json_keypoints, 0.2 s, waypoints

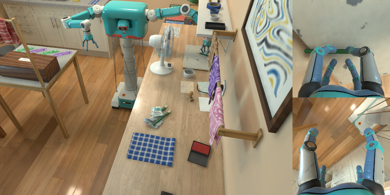R 373 -257 1012, 0 0 -100, 1 100 0, 126, tips 0 -73 123, 72 0 123, 0 72 123, -72 0 123. L 182 819 961, 2 1 -100, 33 -94 0, 36, tips 0 24 123, 24 0 123, 0 -25 123, -24 0 123. Base. Camera 1992 628 2011, -71 -15 -69, -20 98 -1
{"right": {"points": [372.7, -257.0, 1132.0, 372.4, -329.6, 1011.7, 374.1, -183.5, 1012.3], "thumb": [0.0, -72.6, 123.2], "index": [72.4, 0.0, 123.3], "middle": [0.0, 72.4, 123.3], "ring": [-72.4, 0.0, 123.3]}, "left": {"points": [180.5, 818.5, 1081.2, 191.6, 793.1, 961.2, 173.2, 845.5, 961.2], "thumb": [0.0, 24.3, 123.2], "index": [24.2, 0.0, 123.2], "middle": [0.0, -24.7, 123.0], "ring": [-24.2, 0.0, 123.2]}, "base": [0.0, 0.0, 0.000]}

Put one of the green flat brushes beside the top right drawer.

{"right": {"points": [372.7, -257.1, 1131.9, 372.4, -329.6, 1011.6, 374.1, -183.5, 1012.2], "index": [72.3, 0.0, 123.3], "middle": [0.0, 72.3, 123.3], "ring": [-72.3, 0.0, 123.3]}, "left": {"points": [179.6, 819.4, 1064.5, 189.5, 797.0, 944.5, 173.2, 843.3, 944.6], "thumb": [0.0, 21.3, 122.3], "index": [20.2, 0.0, 122.2], "middle": [0.0, -20.3, 122.0], "ring": [-20.1, 0.0, 122.3]}, "base": [0.1, 0.0, 0.000]}
